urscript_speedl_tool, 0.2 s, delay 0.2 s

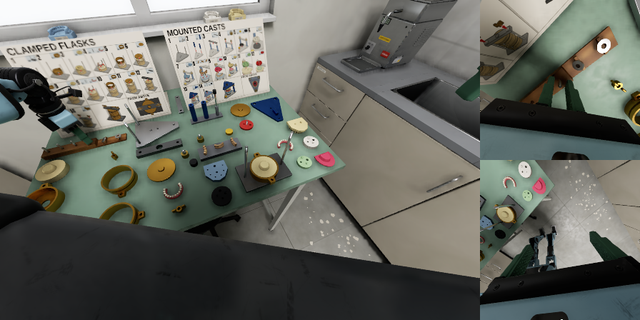R 347 107 179, 0 100 0, 99 0 -14, 110. L -561 423 404, 0 100 0, 84 0 -54, 22. Base. Head 8 54. Camera 1340, 0 81 59, 100 0 0

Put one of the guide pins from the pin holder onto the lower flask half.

speedl(in_tool([0.000, 0.000, 0.000, 0.00, 0.00, 0.00]), a=5) # right
rq_move(0) # right
speedl(in_tool([0.000, 0.000, 0.000, 0.00, 0.00, 0.00]), a=5) # left
rq_move(254) # left
set_base([0.000, 0.000, 0.00])
set_head([0.00, 0.00])
